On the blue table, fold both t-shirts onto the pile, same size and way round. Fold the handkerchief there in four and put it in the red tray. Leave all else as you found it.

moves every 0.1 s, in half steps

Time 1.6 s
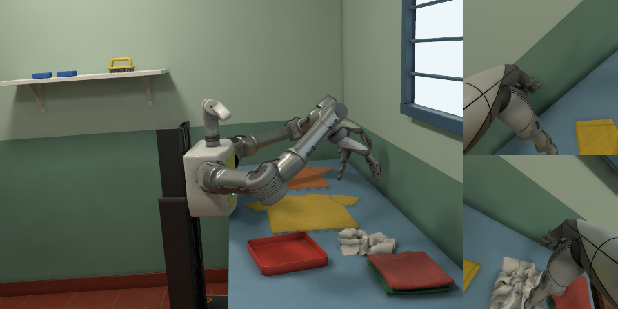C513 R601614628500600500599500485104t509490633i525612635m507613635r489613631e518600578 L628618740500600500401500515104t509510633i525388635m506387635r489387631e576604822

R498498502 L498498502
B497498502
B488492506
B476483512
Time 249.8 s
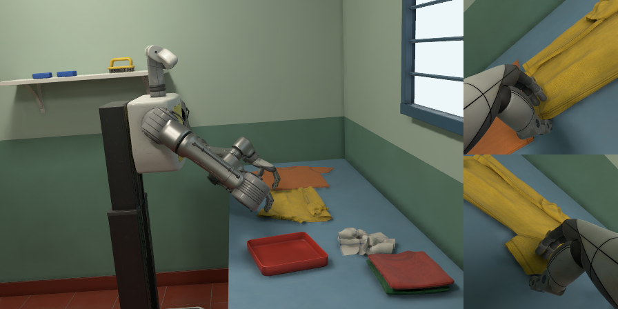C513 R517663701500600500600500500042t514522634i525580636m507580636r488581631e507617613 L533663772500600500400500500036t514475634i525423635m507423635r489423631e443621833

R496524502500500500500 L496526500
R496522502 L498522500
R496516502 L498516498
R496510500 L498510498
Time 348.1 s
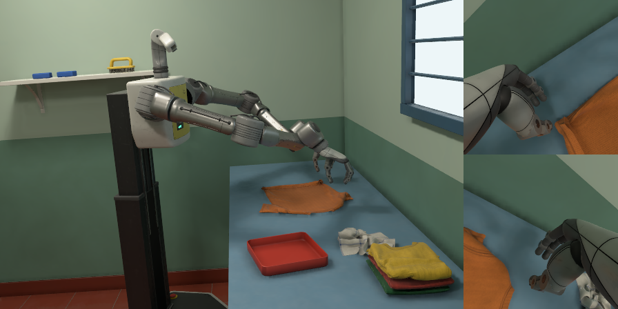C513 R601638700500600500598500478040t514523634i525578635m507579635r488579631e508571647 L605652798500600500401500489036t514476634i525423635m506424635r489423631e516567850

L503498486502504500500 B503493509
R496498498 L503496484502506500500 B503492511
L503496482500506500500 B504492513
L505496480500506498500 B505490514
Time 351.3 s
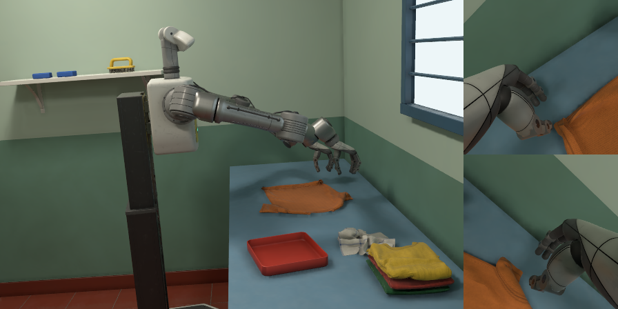C513 R617638732500600500599500513040t514523634i525578635m507579635r488579631e548571651 L605652797500600500401500490036t514476634i525423635m506424635r489423631e503570830

hold
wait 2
R498504498e500510508 L498496498e506504496
R498514498e500518508 Le506508498
R498524498e500528506 L498496498e504512500
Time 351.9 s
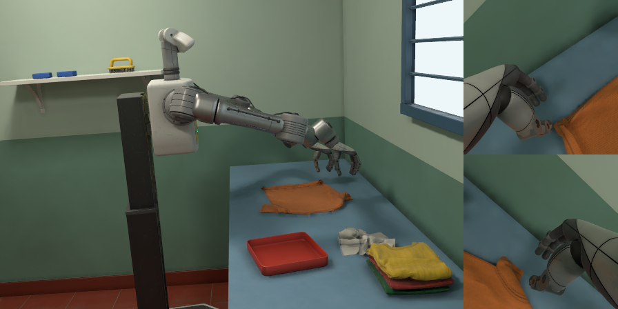C513 R617640732500600500599500513040t514523634i525578635m507579635r488579631e548573651 L605652797500600500401500490036t514476634i525423635m506424635r489423631e503571831

R498528498e500532506 Le504512502
R496532498e500538506 Le504514502
R498532498e500538506 Le504514502
R498532496e500536506 L498496498e504514502
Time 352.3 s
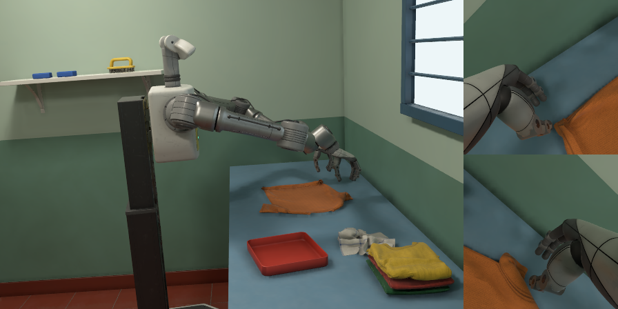C513 R617647732500600500599500513040t514523634i525578635m507579635r488579631e548580651 L606652797501600500401501490036t514476634i525423635m506424635r489423631e503573832

R498526496e500530506 Le504514500
R498518498e500524508 L498498498e504512498
R496510498
hold
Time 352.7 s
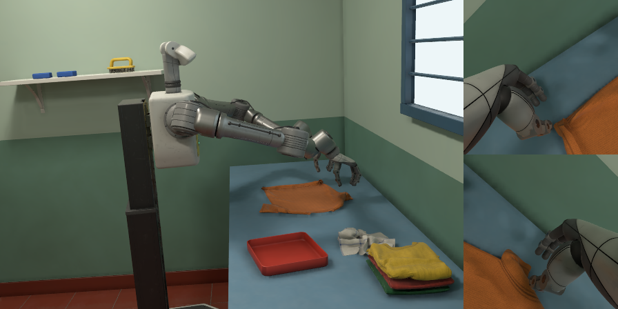C513 R617652732500600500599500513040t514523634i525578635m507579635r488579631e548585651 L606652797500600500401500490036t514476634i525423635m506424635r489423631e503575833

hold
hold
hold
R488496503500496500500t500503500i500497500m500497500r500497500 L496498498500504500500t501496500i500503500m500503500r500502500
R475492509500490500500t501506500i500494500m500493500r500494500 L494496498500510500500t501493500i500506500m500507500r500506500
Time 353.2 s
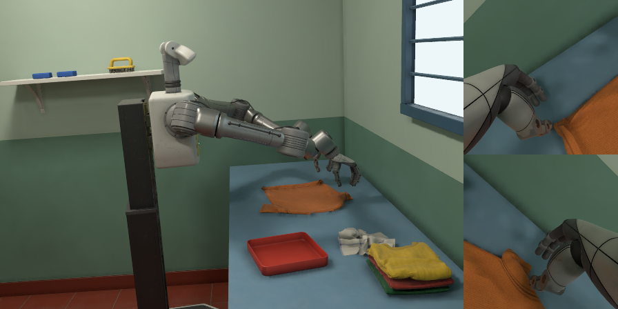C513 R616652733500600500599500514039t514523634i525578635m507579635r488579631e548585650 L605652797500600500400500491035t514475634i525424635m506424635r489423631e503575833

R461488514500484500500t502509500i500491500m500490500r500490500 L490494497500516500500t502490500i500509500r500509500
R451484517500480500500i500492500 L488494497500522500500t501496500i500505500m500505500r500506500
R443484523500476500500t500504499i500498499m500499499r500494500 L488494495500528500500t501497500i500505500m500505500r500504500
R436484526500472500500t500498500i500499500m500499500r500499500e503492488 L486494495500530500500t500501500i500501500m500501500r500503500
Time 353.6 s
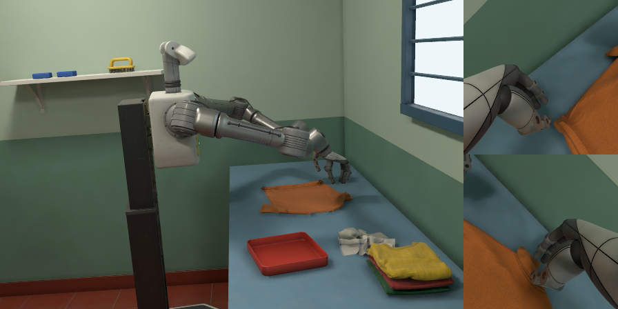C513 R606649737501600500596499528021t516532634i525569635m507569635r488569631e548584647 L604651797500600500400500506020t516467634i525432635m506432635r489431631e501572835

R434486530500470502500t500501500i500497500m500496500r500497500e503490490 L486496495500532500500t500495499i500503499m500501499
R436488530502470502500i500497501m500496501e502492494 L486494495500532500500t500499500i500501500m500501500r500500501
R436490532502470502500t500503501i500496500m500497500e502494498 L486494495500532500500m500501500r500501500
R438490530500470500500t500503501m500499500e502494504 L484496493500532500500t500495499i500503500m500502500
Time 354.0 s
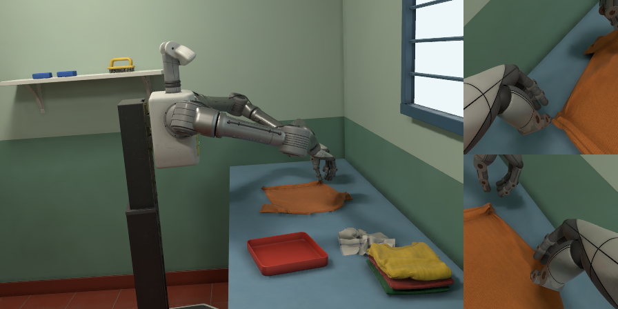C513 R593647743500600500588499548018t516533634i525567636m507567636r488566631e549582644 L601651796500600500404500530016t516465634i525434635m506433635r489432632e501567837

R440492532500470500500t500503499i500497499m500498499e502494506 L484498493500532500500t500500501i500501500
R442494533500470502500t501510497i499494498m500496499 L486496493500532500500t500498500i500502500
R442496535500470502500t500501500i500501500m499500500 L484496495500532502500t500502500i500499500
R444496535500470500500i500502501m500501500 L484496493500532502500
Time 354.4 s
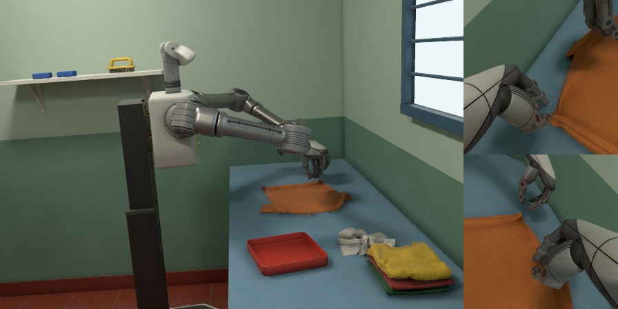C513 R581646751500600500575500566007t517539633i524562634m507564635r488566631e549581646 L599651795500600500414500551013t516464634i525436635m506434635r489434631e502561836

R446498535502472500500 L484498493500532502500t500501500i500499500
R448498535502472500500 L485498491502532500500e511508491
R452500535502472500500 L485498491502532500500
R452502535502474500500 L485498491500532500500
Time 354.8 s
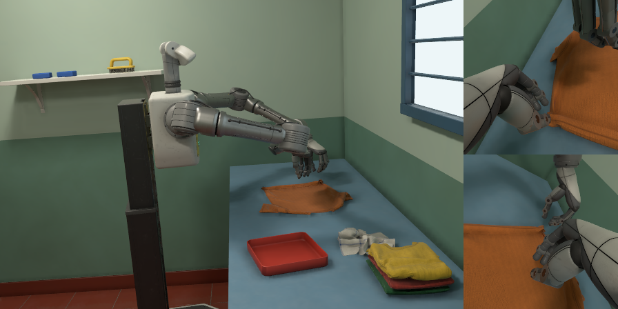C513 R570646759501600501559499581014t516535634i525566636m507566635r488566631e549581649 L596651794501600501428500570014t516465634i525435635m506434635r489434631e503561836

R452506537504474500500 L485504491500532502500
R454508539504474500500e498500528 L485506489502532502500
R454512539504474500500e498500532 L485506489502534502500
R456514537504474498500e496504532 L485508489500532500500
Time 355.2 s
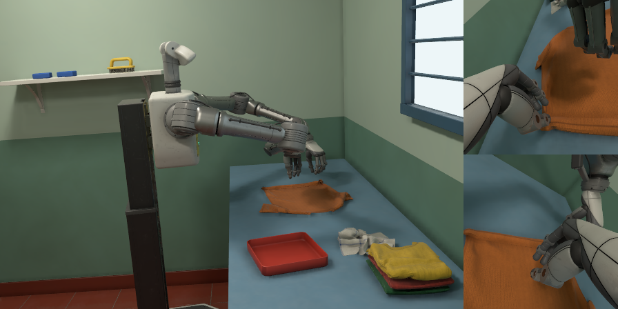C513 R560648767501600503543497590014t516535634i525566636m507566635r488566631e549581655 L593652793500600501447499585014t516465634i525435635m506434635r489434631e504567834

R458518540504474498500 L485510489500532500500
R460520540502474498500 L485510489502532500500
R459520542502474500500 L487510489502532500500
R461520542504474500500 L487512487502532502500
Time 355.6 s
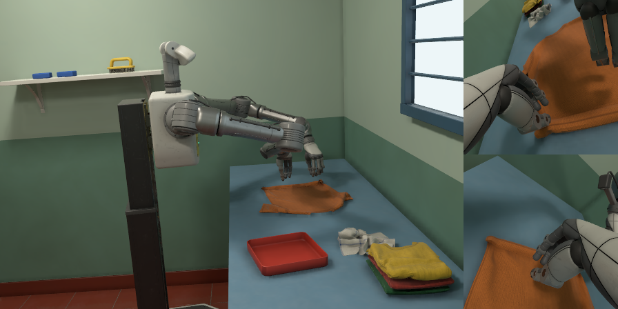C513 R551652776501600504524495597014t516535634i525566636m507566635r488566631e547582663 L590655791500600501469499595014t516465634i525435635m506434635r489434631e506571832

R466522538504478498500 L487512489502528502500
R470520532504480498500 L489510489500524500500
R476514525502484500500 L490506493500518500500
R485510517502490500500 L492504494500514500500
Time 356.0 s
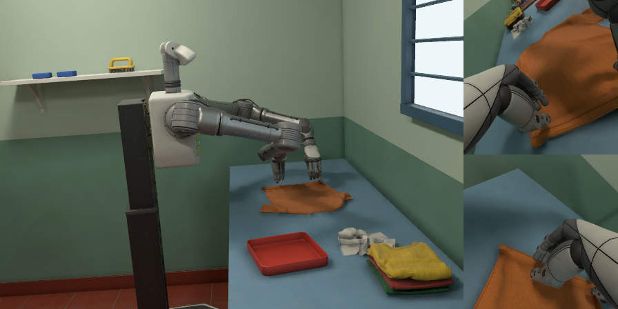C513 R545657784500600506509493599014t516535634i525566636m507566635r488566631e545583671 L588658789500600501486499599014t516465634i525435635m506434635r489434631e508575828

L494500496
hold
hold
hold
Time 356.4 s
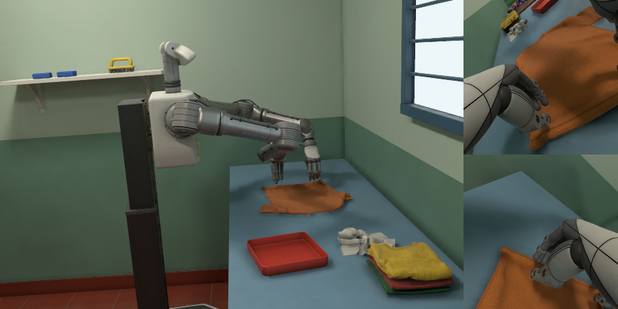C513 R544658785500600507507493599014t516535634i525566636m507566635r488566631e545583672 L588658789500600501490499599014t516465634i525435635m506434635r489434631e508575828

R496502498 L498500498
R496506498 L498504496
R496512496498498500500 L498510494e511506487
R494514494 L498514494
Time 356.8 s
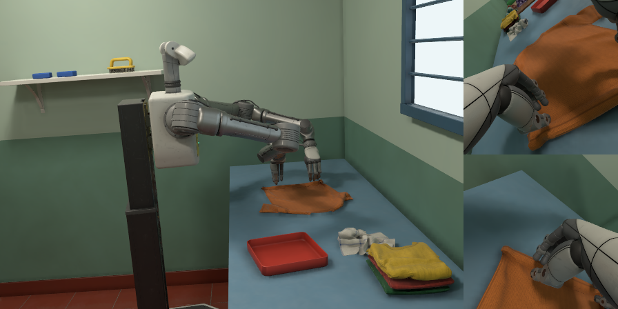C513 R544659785500600507507493600014t516535634i525566636m507566635r488566631e545584672 L588659789500600501489499599014t516465634i525435635m506434635r489434631e509576827

R494518492498500500500 L498516494
R494522492498500500500 L496520494
R494522492498500500500 L498520492500500500500
R494522492498500500500 L498520492
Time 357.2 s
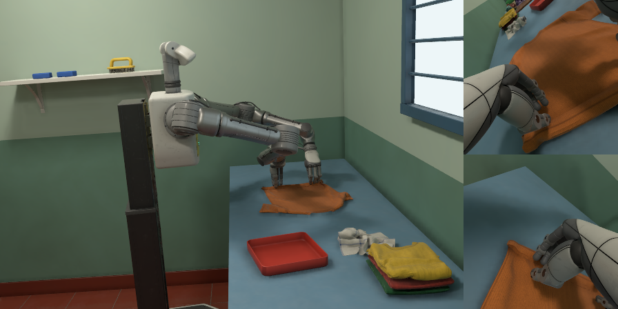C513 R543664784500600505507495600014t516535634i525566636m507566635r488566631e544587672 L588664788500600501489499599014t516465634i525435635m506434635r489434631e510578826

R494520492498500500500 L498520492
R494516494498500500500 L496516494500500500500
R494512494e498502506 L496510496
R496508496t500499500i500502500m500502500r500502500e500498508 L498506496t500502500i500497500m500497500r500498500
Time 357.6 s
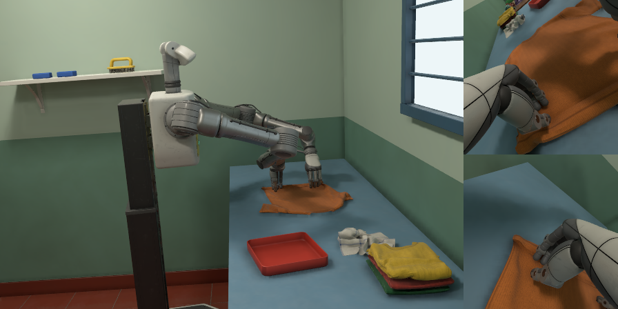C513 R543668783500600504507496600014t516536634i525566636m507566635r488566631e543589672 L588668787500600501490499599014t516465634i525435635m506434635r489434631e510581824

R498504498t500497500i500503500m500503500r500503500 L498502500t500503500r500497500
R498504502i500501500m500501500r500501500 L498500502r500498500
R498502504t499493500i500504500m500504500r500504500 L498502504t499506500i500495500m500496500r500496500
R500502506t499495501i500503500m500502501r500501500 L498500506t499506501m500498501r500498500
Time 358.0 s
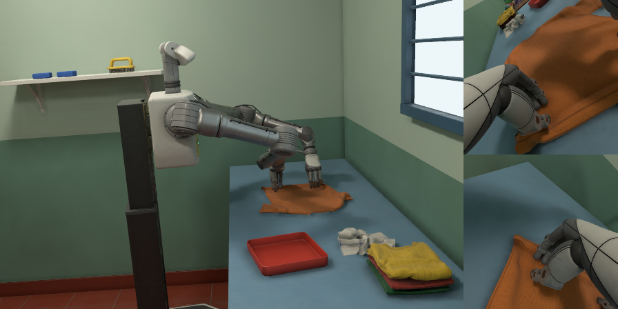C513 R543668783500600503507496600018t516534634i525567635m507568635r488569631e543588673 L588668787500600501490499599018t516466633i525432635m506431635r489431631e510582824

R500502506t499492500i500507499m500505500r500505500 L498500506t498510501i500492500m500494500r500495500
R500502504i500505500m500502501r500502500 L496500506m500497500r500498500
R500502504t499491500i500506500m500505500r500505500 L496500504t498511501i500492501m500493500r500495500
R500502504i500501500m500503500r500502500 L498500506i500496501m500496501r500498500
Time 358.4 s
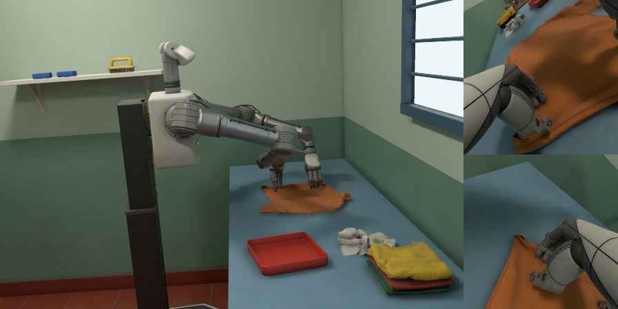C513 R543668785500600503507497600029t515528633i525574635m507572635r488573631e543588675 L588668788500600501489499599031t515473634i525424635m506427635r489427631e510582824

R500502504t498490501i500504501m500507500r500505500 L498500506t498511500i500493500m500494500r500495500
R500502504r500503500 L496502506t499508500i500496500m500497500r500498500
R500502504t498489500i500507500m500506500r500506500 L496502506t499509499i500493500m500494500r500495500
R500502504t499492500i500503500m500503500r500502500 L496500506m500495500
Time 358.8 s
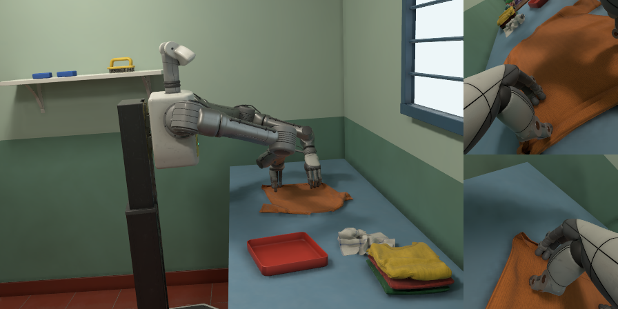C513 R543668786500600503507497600040t514522634i525578636m507578635r488578631e542588676 L588668790500600501490499599045t513481634i525419635m506421635r489422631e510582824

R500502504t498490500i500504500m500504500r500505500 L496500506t499509499i500492500m500492500r500493500
R500502502i500502500m500502500r500503500 L496500504t499506500m500493500
R500502502t498490500i500506500m500505500r500506500 L496500504t499508500i500491499m500490500r500493500
R500502504t499493500i500504500m500502500r500502500 L498500506500500500500t500501500i501492499m500492500r500495500
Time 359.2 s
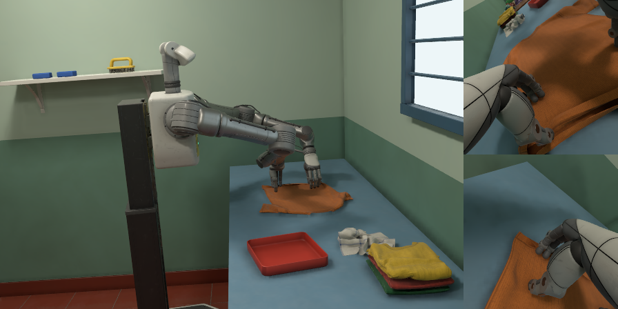C513 R543668787500600503507497600050t513516634i525581635m507582635r488583631e542587678 L588668791500600501490499599061t512490633i524412635m506413635r489415631e509582825

R500502504t499491500i500508500m500505500r500505500 L498500506t500499500i501492499m501491500r500494500
R500502504t499494500i500503500m500503500r500502500 L498500504t500499500i500493500m501492500r500495500
R500502502t499492500i500505500m500507500r500506500 L498498504i500494500m500492500r500495500
R500502502t499495500i500502500r500503500 L498498504t500502501i500497501m500494501
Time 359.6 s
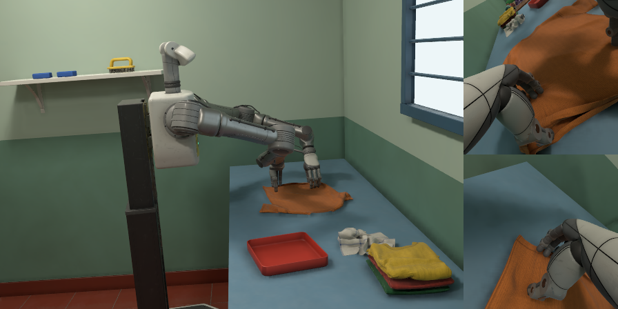C513 R543668789500600503507497600062t512509634i525587636m507587635r488587631e541587679 L588668793500600500490500599070t512489633i525402635m507404634r489408631e509582825

R500500502t499493500i500505500m500506500r500506500 L498498504t499505501i500497501m500494501r500496500
R500500504t499495500i500503500m500503500r500503500 L496498504t499503501i500503501m500496501
R500500504t499493499i500506500m500505500r500506500 L496500504t499505500i500501500m500494500r500495500e506498492
R500500504t499496499i500503500m500503500r500503500 L498500504t499504499i499500500m499494500r500495500
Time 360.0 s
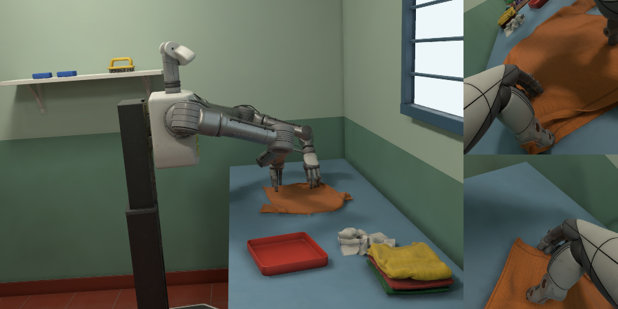C513 R543668790500600503507497600073t511503634i525592636m507592635r488593631e541587680 L587668794500600500489500599077t511494634i525402635m507399635r489404631e509582825

R500500504t499494499i500506500m500506500r500506500 L498500504t499505499i500497500m500494500r500495500
R498500504t499493500i500507500m500507500r500507500 L496500504i500497500
Lr500498500
R498496498 L496496500m500500501
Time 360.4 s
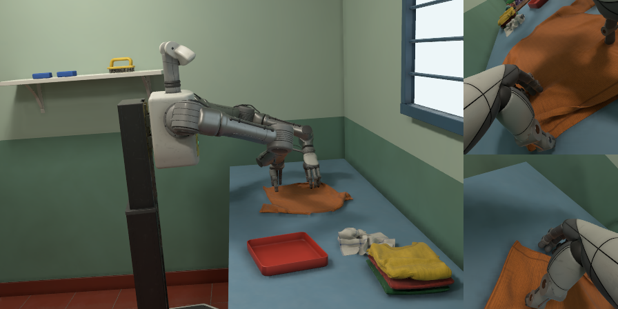C513 R543668791500600503507497600088t510496633i525600636m507600635r488600631e540587682 L587668795500600500490500599086t511498634i525398635m507394635r488399631e509581825

R498484498t500500501 L498484498
R498470498t500502500 L498470498i500501500m500502500
R498458498t501505501 L498458498m500504500
R498456498t501505500 L496454496m500504500
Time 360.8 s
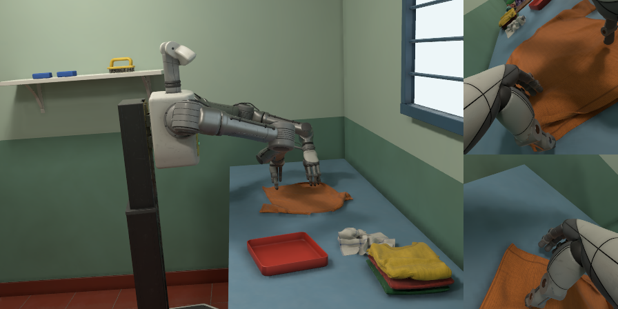C513 R544663791500600504507496600087t510497634i525601636m507601635r488601631e542584680 L587663795500600501490499599085t511499633i525399635m507396635r488399631e508579827

R496462498 L496460498m500503500
R498470496t500502500 L498470498
R498482498t500501500 L498482498
hold
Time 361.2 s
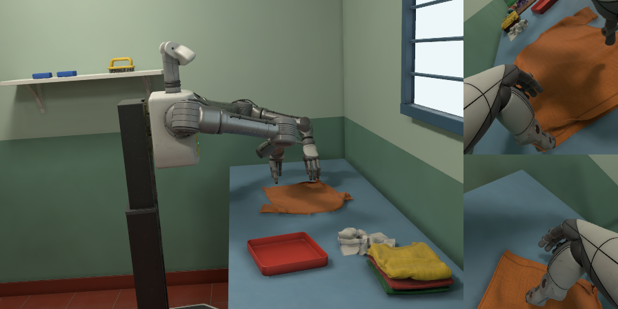C513 R543657791500600504507496600084t510501634i525601636m507601635r488601631e543580680 L587657795500600501490499599084t511499633i525399635m506399635r488399631e507575829

R496498498
hold
R498498496t500502500i500499500m500498500r500498500 Lt500497500i500502500m500502500r500502500
R503494488500504500500t501506500i500496500m500494500r500495500 L500494498500496500500t501493500i500506500m500505500r500505500
R511488481500508500500t501509500i500492500m500491500r500492500 L502492500500490500500t502490500i500509500m500508500r500509500
